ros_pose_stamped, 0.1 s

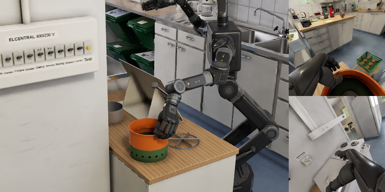R 449 -345 1264, 60 73 -33, 78 -62 5, 96, tips 15 -12 123, 21 106 124, 4 106 125, -13 107 122, -28 104 102. L 399 882 942, 48 13 -87, 26 -97 0, 22, tips 15 -28 124, 21 -65 126, 4 -66 125, -12 -66 122, -28 -68 109. Base. Camera 416 2568 1782, 2 -93 -37, -100 -3 1
right_pose: {position: {x: 0.4492, y: -0.3453, z: 1.2638}, orientation: {x: -0.728, y: -0.369, z: -0.529, w: 0.233}}
right_gripper: {position: 0.0960}
right_thumb: {thumb_x: 0.0149, thumb_y: -0.0120, thumb_z: 0.1231}
right_index: {index_x: 0.0211, index_y: 0.1056, index_z: 0.1242}
right_middle: {middle_x: 0.0039, middle_y: 0.1063, middle_z: 0.1253}
right_ring: {ring_x: -0.0125, ring_y: 0.1067, ring_z: 0.1216}
right_little: {little_x: -0.0281, little_y: 0.1044, little_z: 0.1022}
left_pose: {position: {x: 0.3989, y: 0.8818, z: 0.9422}, orientation: {x: -0.958, y: -0.127, z: -0.255, w: 0.034}}
left_gripper: {position: 0.0225}
left_thumb: {thumb_x: 0.0154, thumb_y: -0.0280, thumb_z: 0.1243}
left_index: {index_x: 0.0213, index_y: -0.0653, index_z: 0.1256}
left_middle: {middle_x: 0.0037, middle_y: -0.0658, middle_z: 0.1251}
left_ring: {ring_x: -0.0122, ring_y: -0.0657, ring_z: 0.1217}
left_little: {little_x: -0.0276, little_y: -0.0677, little_z: 0.1093}
base: {forward: 0.0000, left: 0.0000, turn_left: 0.000}

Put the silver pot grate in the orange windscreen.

right_pose: {position: {x: 0.4492, y: -0.3453, z: 1.2637}, orientation: {x: -0.728, y: -0.368, z: -0.529, w: 0.233}}
left_pose: {position: {x: 0.3986, y: 0.8816, z: 0.9581}, orientation: {x: -0.958, y: -0.127, z: -0.255, w: 0.034}}
left_gripper: {position: 0.0229}
left_thumb: {thumb_x: 0.0159, thumb_y: -0.0279, thumb_z: 0.1242}
left_index: {index_x: 0.0213, index_y: -0.0652, index_z: 0.1256}
left_middle: {middle_x: 0.0037, middle_y: -0.0658, middle_z: 0.1250}
left_ring: {ring_x: -0.0122, ring_y: -0.0656, ring_z: 0.1219}
left_little: {little_x: -0.0275, little_y: -0.0679, little_z: 0.1093}
